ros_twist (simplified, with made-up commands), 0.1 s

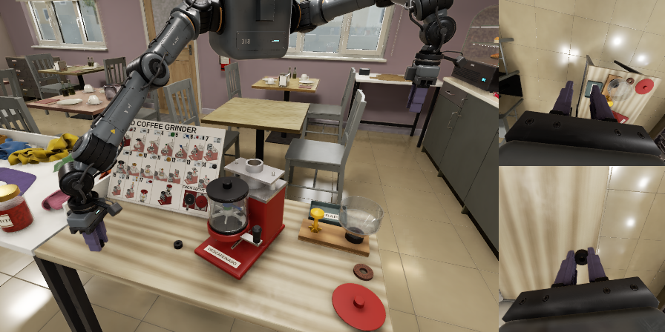R 413 -700 805, 0 0 -100, 86 -50 0, 23. L 619 240 1129, 0 0 -100, 71 -71 0, 34. Base. Camera 1095 -589 1344, -78 42 -47, 47 88 1

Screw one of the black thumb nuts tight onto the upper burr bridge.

right_twist: {linear: {x: -0.003, y: 0.041, z: 0.019}, angular: {x: 0.01, y: 0.00, z: 0.09}}
right_gripper: {position: 0.018}
left_twist: {linear: {x: 0.000, y: 0.000, z: 0.000}, angular: {x: 0.00, y: 0.00, z: 0.00}}
left_gripper: {position: 0.034}
cmd_vel: {linear: {x: 0.000, y: 0.000}, angular: {z: 0.00}}
